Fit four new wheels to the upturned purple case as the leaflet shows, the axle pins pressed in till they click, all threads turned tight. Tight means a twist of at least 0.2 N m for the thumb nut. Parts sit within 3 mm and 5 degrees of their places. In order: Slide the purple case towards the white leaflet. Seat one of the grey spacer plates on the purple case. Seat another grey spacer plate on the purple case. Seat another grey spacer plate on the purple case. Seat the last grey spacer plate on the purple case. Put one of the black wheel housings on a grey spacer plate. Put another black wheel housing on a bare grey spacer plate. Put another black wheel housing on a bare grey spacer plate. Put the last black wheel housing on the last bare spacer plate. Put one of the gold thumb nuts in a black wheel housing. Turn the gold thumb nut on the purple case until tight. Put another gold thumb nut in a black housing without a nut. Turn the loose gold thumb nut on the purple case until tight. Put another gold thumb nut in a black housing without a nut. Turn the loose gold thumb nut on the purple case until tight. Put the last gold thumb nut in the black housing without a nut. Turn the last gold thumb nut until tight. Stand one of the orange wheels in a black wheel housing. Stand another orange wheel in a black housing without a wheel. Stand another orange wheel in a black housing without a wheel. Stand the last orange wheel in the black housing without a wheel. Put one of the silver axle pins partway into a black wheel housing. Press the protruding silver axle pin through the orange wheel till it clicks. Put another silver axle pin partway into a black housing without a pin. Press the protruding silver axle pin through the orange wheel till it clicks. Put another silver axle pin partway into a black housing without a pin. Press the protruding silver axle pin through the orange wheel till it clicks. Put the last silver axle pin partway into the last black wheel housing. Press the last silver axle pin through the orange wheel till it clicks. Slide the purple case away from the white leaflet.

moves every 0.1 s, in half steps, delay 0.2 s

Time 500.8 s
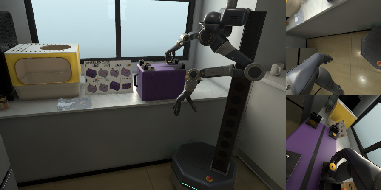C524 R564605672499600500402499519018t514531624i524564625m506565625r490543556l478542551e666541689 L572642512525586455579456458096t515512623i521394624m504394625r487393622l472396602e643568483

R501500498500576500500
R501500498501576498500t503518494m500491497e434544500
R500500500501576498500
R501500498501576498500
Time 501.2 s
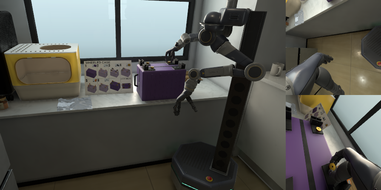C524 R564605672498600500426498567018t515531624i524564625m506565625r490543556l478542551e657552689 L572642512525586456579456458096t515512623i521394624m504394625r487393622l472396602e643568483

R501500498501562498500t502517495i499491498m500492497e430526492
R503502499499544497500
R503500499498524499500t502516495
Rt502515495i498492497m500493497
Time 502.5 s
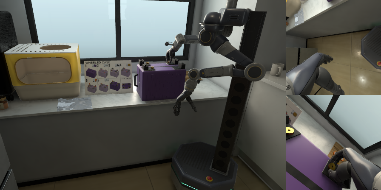C524 R564605672499600501466499594020t515530624i524565625m506565625r490543556l478542551e641559687 L572642512525586456579456458096t515512623i521394624m504394625r487393622l472396602e643568483

R503496499500458500500t500497500i500503500m500503500e546478509
R503496499500432500500m500502500
R503496499500414500500t500498500i500501500m500500501r500499502l501498502e591458509
R501494498499406502500t500498500m500499500r500498506l500499503
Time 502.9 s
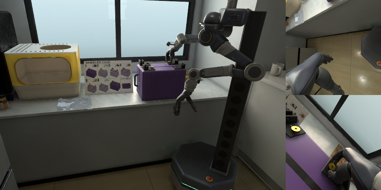C524 R564605672499600501445499583027t515527624i524568625m506569625r490543556l478542551e651555688 L572642512525586455579456458096t515512623i521394624m504394625r487393622l472396602e643568483

R501494498499410502500r500499505l501498505e568436504
R500492500499418502500r500499503l500499504
R498492499499424502500r500500502l500500503
R497494501499430502500r500500502l500500502
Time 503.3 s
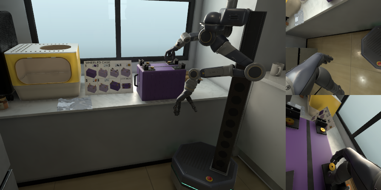C524 R565604672500600500405500531029t515525624i524569625m506568625r490541561l478540555e664542690 L572642512525586455579456458096t515512623i521394624m504394625r487393622l472396602e643568483

R499496502499434502500m500501500r500500502
R499496502499436502500r500500502l501500501
R500498500499428502500l501500501e483556497
R501500498499416502500r500500502
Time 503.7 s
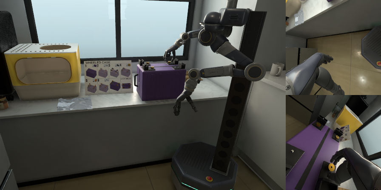C524 R564604673500600500402500480029t515525624i524569625m506569625r490541564l478540558e665538690 L572642512525586456579456458096t515512623i521394624m504394625r487393622l472396602e643568483

R501502498499408502500r500499501l500499501
R500504500500404500500r500499501e421518506
R501504498500402500500
R501502498502402501500e403490501
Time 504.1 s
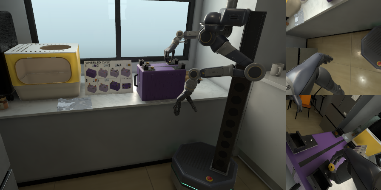C524 R564604673499600498433498426029t515525624i524569625m506569625r490540566l479539559e653548690 L572642512525586455579456458096t515512623i521394624m504394625r487393622l472396602e643568483

R501500498502404501500
R500498500503404499500e397478488
R498498499501418498500
R500498500501438498500
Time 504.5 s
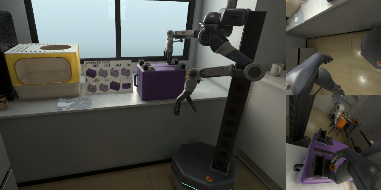C524 R564604673500600498499498400029t515525624i524569625m506569625r490540566l479539559e632546689 L572642512525586455579456458096t515512623i521394624m504394625r487393622l472396602e643568483

R503500499503464499500
R503500499503486499500
hold
hold
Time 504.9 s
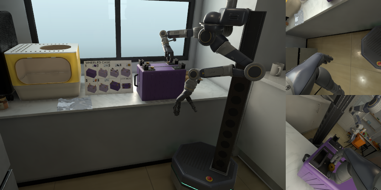C524 R564604673501600498537498407029t515525624i524569625m506569625r490540566l479539559e624544687 L572642512525586456579456458096t515512623i521394624m504394625r487393622l472396602e643567483

hold
Rt500504500i500495500m500495500
R501500498500504500500
R501502498500516500500t500504500i500495500m500495500e511498505
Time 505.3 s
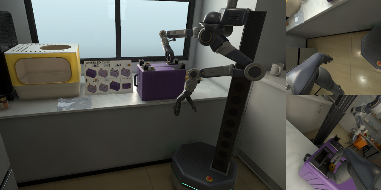C524 R564604673501600499538498407027t515526624i524568625m506568625r490540566l479539559e623544687 L572642512525586455579456458096t515512623i521394624m504394625r487393622l472396602e643567483

R501502498500528500500t500501500i500499500m500499500
R503500499502546501500t500508498i499497499m500497499r500500499l500501499
R503500499502562501500t502515496i499494498m500494497r500500497l501500497
R503500499499572502500t503518494i499492497m500492496l501500497e575516511
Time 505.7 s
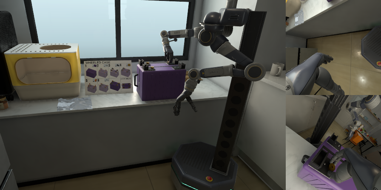C524 R564605673501600499517499402022t515528624i524564625m506565625r490540566l479539559e629545689 L572642512525586456579456458096t515512623i521394624m504394625r487393622l472396602e643568483

R503500499499574502500t503519494i499491497m500491496r500500497l501501497
R504500498500574500500r500500497l501500498e580508504
R504498498500574500500i498490497r500500497l500500498
R504498498500574500500r500500497l500500498e575502497
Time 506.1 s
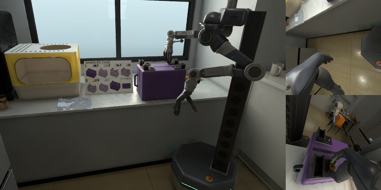C524 R564605673500600499463499407019t515531624i524564625m506565625r491540562l479540555e645548690 L572642512525586455579456458096t515512623i521394624m504394625r487393622l472396602e643568483

R504500498500574500500r500500497l500500498
R504500498502574501500e564486495
R504500498502574501500t504518494r499501498l500501498
R504500498500570500500
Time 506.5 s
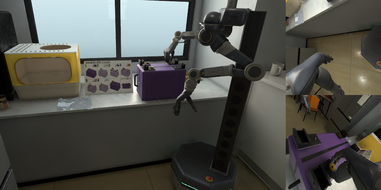C524 R564605673500600499419499441019t515531624i524564625m506565625r491540558l479539553e660547689 L572642512525586455579456458096t515512623i521394624m504394625r487393622l472396602e643568483

R503500499500566500500e525458501
R502500497502562501500r500501499l500501499
R504500498502558501500
R502500497500560500500
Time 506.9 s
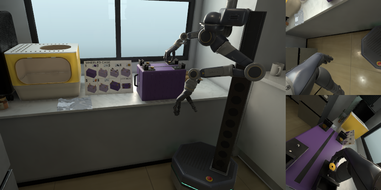C524 R564605673499600499401499487019t516531624i524564625m506565625r490541557l478541551e666539690 L572642512525586455579456458096t515512623i521394624m504394625r487393622l472396602e643568483

R502500497501564498500r500502499
R502500497501568498500
R502500497501572498500
R501500498503576499500e444550499
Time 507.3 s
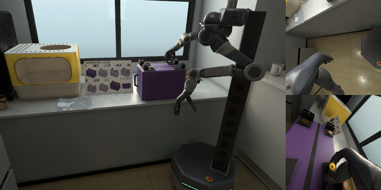C524 R564605673498600499406499534019t516531623i524564625m506565625r490543556l478541551e664544689 L572642512525586455579456458096t515512623i521394624m504394625r487393622l472396602e643568483

R501500498503576499500
R501500498501574498500
R501500498501572498500e418534492
R501500498501558498500
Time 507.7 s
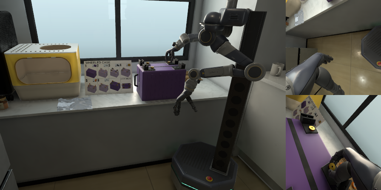C524 R564605672498600500438499579019t516531624i524564625m506565625r490543556l478541551e652554688 L572642512525586455579456458096t515512623i521394624m504394625r487393622l472396602e643568483

R501500498502540497500
R501500498502522497500
hold
hold
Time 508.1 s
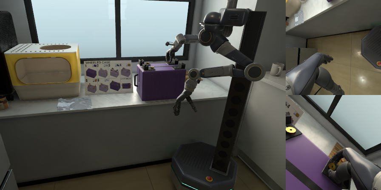C524 R564605672499600501466499594019t516531624i524564625m506565625r490543556l478541551e641558687 L572642512525586455579456458096t515512623i521394624m504394625r487393622l472396602e643568483

R503498499t501514496i499492498m499493498
R503498499500496500500t500505499i500497499m500498499
R503498499500492500500t500499500i500501500m500501500
R503496499500482500500t500498500i500502500m501502500
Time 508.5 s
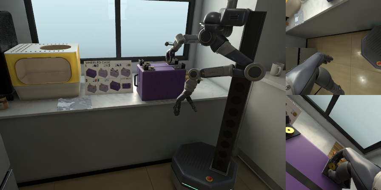C524 R564605672499600501465499594019t516530624i524564625m506565625r490543556l478541551e641558687 L572642512525586455579456458096t515512623i521394624m504394625r487393622l472396602e643568483

R503496499500460500500t500498500i500503500m500503500e541476509
R503496499500438500500
R503496499500424500500i500501500e579460509
R503494499499416502500m500499500
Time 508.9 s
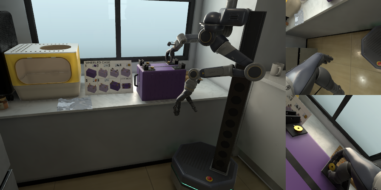C524 R564605672499600501435499576025t516528624i524568625m506568625r490543556l478541551e650554689 L572642512525586455579456458096t515512623i521394624m504394625r487393622l472396602e643568483

R501494498499414502500m500499500e573446503
R501494498499418502500t499498500m500500501r500498504l500500503
R498494499499426502500m500501500l500499503
R498494499499434502500r500499504l500500503
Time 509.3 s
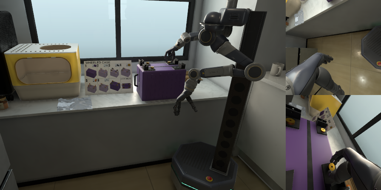C524 R564604672499600500405500530026t516527624i524568625m506568625r490542557l478541551e664543690 L572642512525586455579456458096t515512623i521394624m504394625r487393622l472396602e643568483

R499494502499438502500i499501500l500500502
R501496503500438500500r500500502l500500502
R500498500502434501500t500499500r500500502l501498503
R501498498499430502500r500500502l501498503
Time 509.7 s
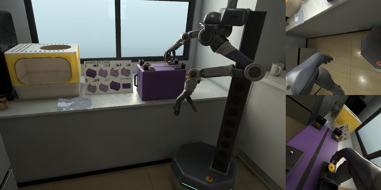C524 R564603673500600499402500483028t515526624i524568625m506569625r490541561l478541555e665537690 L572642512525586455579456458096t515512623i521394624m504394625r487393622l472396602e643568483

R501500498499422502500r500500502l501499503
R501502498500416500500r500500502e446530504
R501504498500412500500r500500502l500500502
R500504500500410500500r500500502l500500501e418506504
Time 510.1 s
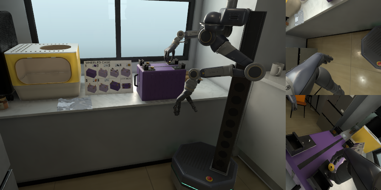C524 R564604673500600499427499432029t515525624i523569625m506569625r490541564l479539559e658545690 L572642512525586455579456458096t515512623i521394624m504394625r487393622l472396602e643568483

R501504498500410500500
R501500498502410501500r500499501e408486497
R501500498502412501500
R500498500501416498500
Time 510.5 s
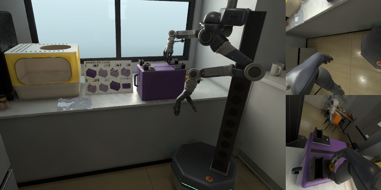C524 R564605673500600498485498401029t515525624i523569625m506569625r490541566l479539560e639546690 L572642512525586455579456458096t515512623i521394624m504394625r487393622l472396602e643568483

R501498498501434498500e427486485
R501498498503454499500
R503500499503476499500
hold
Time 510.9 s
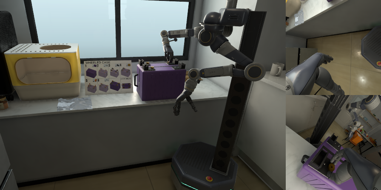C524 R564604673501600498535498406029t515525624i523569625m506569625r490540566l479539560e624543688 L572642512525586456579456458096t515512623i521394624m504394625r487393622l472396602e643568483

R503500499500500500500
R501498498
Rt500503500i500497500m500497500
R501500498i500496500m500496500
R501502498500504500500t500503500i500496500m500496500
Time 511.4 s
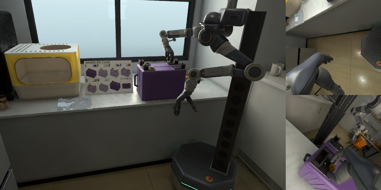C524 R564604673501600499538498407029t515525624i523569625m506568625r490540566l479539560e623543687 L572642512525586455579456458096t515512623i521394624m504394625r487393622l472396602e643568483

R501502498500516500500t500503500i500497500m500497500
R503502499500530500500t500499500i500501500m500501500
R503502499500548500500t500507498i500497499m500497499r500500499l500500499e542506512
R503500499500562500500t502516496i499493498m500493497r500500497l500500497
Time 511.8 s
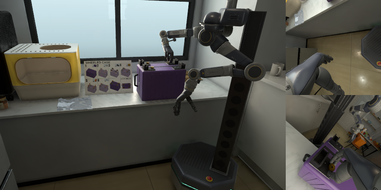C524 R564605673501600499530498405022t515528624i524565625m506565625r490540566l479539560e626544688 L572642512525586456579456458096t515512623i521394624m504394625r487393622l472396602e643568483

R503498499502570501500t502521493i499490497m499489496l501500497
R503498499502574501500t502516496i499492498m499491497r500500497e582512508
R503498499499576502500t502513497i499493498r500500497l501501498
R501498498499576502500t502513496i498492498l501500498e580506500
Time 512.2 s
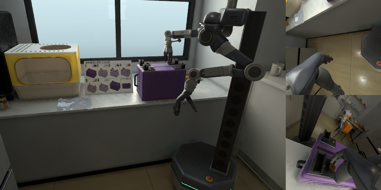C524 R564605673501600499483499401019t515530623i524564625m506565625r490540563l479539557e641546690 L572642512525586455579456458096t515512623i521394624m504394625r487393622l472396602e643568483

R501500498500576500500t502516495i498491498m500489496r500500497l500500498
R503500499500574500500t502518494i498490497r500500497l500500498e566490496
R503500499500574500500t502519494m500489496l500500498
R503500499500574500500t501517495i499491497m500490496r500501498l500501498e553466498
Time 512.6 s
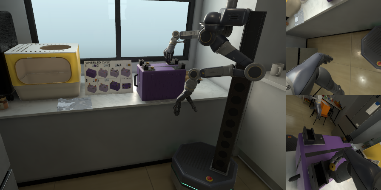C524 R564605673500600499432499426019t516530624i524564625m506565625r491540560l479539554e657546690 L572642512525586456579456458096t515512623i521394624m504394625r487393622l472396602e643568483

R503500499502570501500t502518494i499490497m500489496
R503500499502566501500r499501499l500501499
R503500499500560500500i498491497r499501499l500501499
R503500499500556500500t501517494
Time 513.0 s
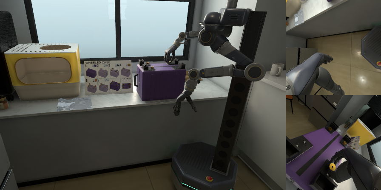C524 R564605673499600499404499471019t516530624i524563625m506565625r491541558l479540552e665538690 L572642512525586456579456458096t515512623i521394624m504394625r487393622l472396602e643568483

R503500499501558498500
R503500499501562498500t501516495r500501499
R503500499501568498500
R503500499500574500500t502516495r500502499
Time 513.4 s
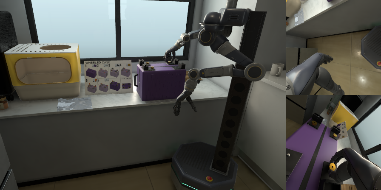C524 R564605672499600500401499514019t515531624i524564625m506565625r490541557l478541551e664536690 L572642512525586455579456458096t515512623i521394624m504394625r487393622l472396602e643568483

R503500499500576500500
R503500499501576498500e433546499
R503500499502578497500
R503500499502574497500e416530495
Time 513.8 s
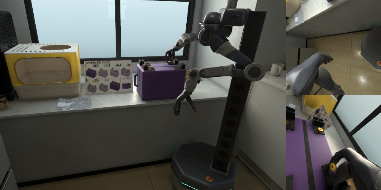C524 R564605672498600499423498563019t515530624i524563625m506565625r490543556l478541551e655549690 L572642512525586455579456458096t515512623i521394624m504394625r487393622l472396602e643568483

R504500498501558498500t503513496i499493498m499491496
R504500498501540498500t504515496i498492498m499490496
R506500499501522498500t505516495
Ri498491497
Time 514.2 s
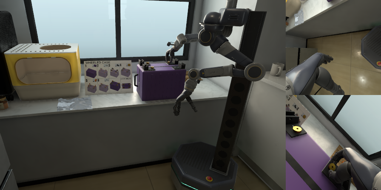C524 R564605672498600501460498592019t514530624i524563625m506565625r490543556l478541551e642554688 L572642512525586455579456458096t515512623i521394624m504394625r487393622l472396602e643568483

Rt505515495
hold
Rt503511497i498493498m500492497
Rt501504499i499498499m500497499
R503498499498496499500t500499500i500501500m500501500
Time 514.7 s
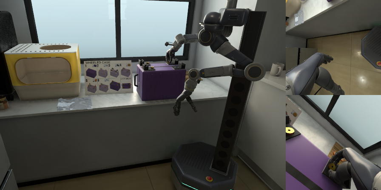C524 R564605672499600502466498594019t514530624i524564625m506565625r490543556l478541551e640555688 L572642512525586456579456458096t515512623i521394624m504394625r487393622l472396602e643568483

R503496499498488499500t500498500i500502500m500502500
R503496499500474500500t500497500i500503500m500503500
R503496499500446500500e559472511
R503496499500422500500
R503496499500426500500t500499500r500498502l500499502e578462506
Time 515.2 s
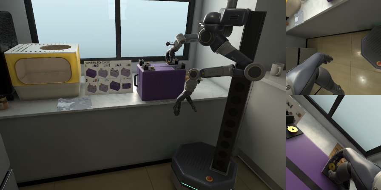C524 R564605672499600501452499588025t514527624i524567625m506568625r490543556l478541551e647552689 L572642512525586456579456458096t515512623i521394624m504394625r487393622l472396602e643568483

R503496499499444502500t501499500r500497504l501497503
R501498498499470502500t501498501i500501500r500498507l500498505
R501498498501490503500
Rm501500500r500500504l500500502
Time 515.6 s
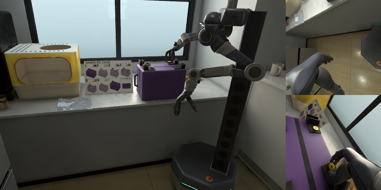C524 R565604673499600500417499556027t515526624i524568625m506569625r490541559l479539554e659546690 L572642512525586455579456458096t515512623i521394624m504394625r487393622l472396602e643568483

Rl501500502
R501500498t500505500i500496500m500496500r500500503l501500503
Rt500506500m500495500
R499502497t500506500i499495500m500495500
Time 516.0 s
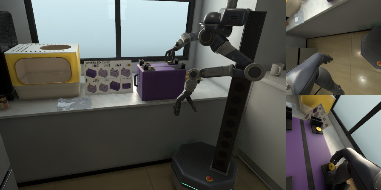C524 R565604673498600501416498555027t515526625i524568625m506568625r490540564l479539558e660546690 L572642512525586455579456458096t515512623i521394624m504394625r487393622l472396602e643568483

R499502497498502499500t500503499i499499500m500498499
R499504497498504499500t502516495i499493498m500493497r500500498l500500499
R499504497500510500500t503529489i498487496m499487494r500500497l500500497
R499504497500516500500t504535484i498484494m499484492l501500497e483506501
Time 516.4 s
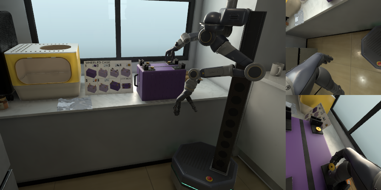C524 R564605673498600500417499556021t515530624i524565625m506565625r490541566l479539559e659547690 L572642512525586455579456458096t515512623i521394624m504394625r487393622l472396602e643568483

R498504499500526500500t504533485m499484493r500500497
R498504499501536498500t505534485i498483494m500483493r500500497l501501498
R498502499501542498500i497484495l501501498
R500502500500544500500t508533485i497485495r500500497l500500498
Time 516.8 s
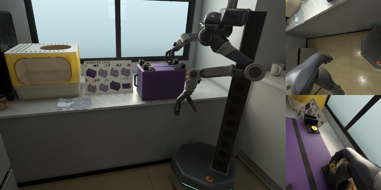C524 R564605672499600500429499570017t512532624i524563625m506565625r490541562l479539556e654550690 L572642512525586456579456458096t515512623i521394624m504394625r487393622l472396602e643568483

R500504500500546500500t509531486i497487495m499483493l500500498e449518495
R500502500500546500500t511528488i497489496m499484493r500501497l500500498
R500502500501536498500t511526490i498490497m499485494l500501498
R502502501501526498500t512525491i498491497m499486495r500501498
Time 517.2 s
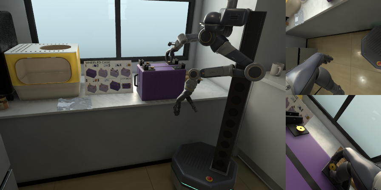C524 R564605672498600501455498590017t510532623i524562624m507565625r490541559l479540553e644554689 L572642512525586456579456458096t515512623i521394624m504394625r487393622l472396602e643568483

R503502499500514500500l500501499
Rt512524491r499501498l500501499
hold
Rt512523492r499501499
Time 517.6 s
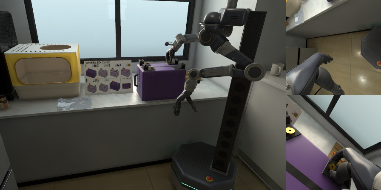C524 R564605672499600501466498594018t511532624i525563625m507565625r490542556l478541551e640556688 L572642512525586456579456458096t515512623i521394624m504394625r487393622l472396602e643568483

Rt509518494i498493498m499490496r500501500
Rt503506499i499498500m500496499r501500500
R500502500500498500500t499499500i500501500m500501500
R502500501500490500500t499498500i500502500m500502500r500499500
R503498499500476500500t500497500i500503500m500503500
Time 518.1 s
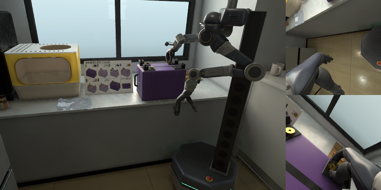C524 R564605672499600501465498594019t512530624i525563625m507566625r490542556l478541551e641555688 L572642512525586456579456458096t515512623i521394624m504394625r487393622l472396602e643568483

R503496499500446500500t500497500i500504500m500503500e558468512
R503494499500422500500
R504494500500428500500t501498500i500501500r500500501l500499501
R503496499499446502500t502498500m500499500r500500503l500499503
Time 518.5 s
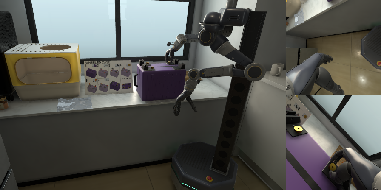C524 R564605672499600501439499580027t511527624i525567625m507569625r490542556l478541551e652550690 L572642512525586456579456458096t515512623i521394624m504394625r487393622l472396602e643568483

R501498498499470502500t503499500i499500500r500499504
R500498500r500497504l501499506
Rt502500500i499501500r500499505e502494501
Rr500500504l500500503
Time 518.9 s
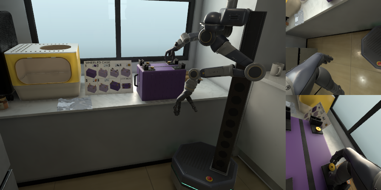C524 R564604672499600500417499555028t513525624i524568625m507569625r490541560l478540554e659547690 L572642512525586455579456458096t515512623i521394624m504394625r487393622l472396602e643568483

Rr500501503l500500502
Rt501503501i500497501m499495500r500500503
Rt501504501
R501500498t500504500i500495500m500495500
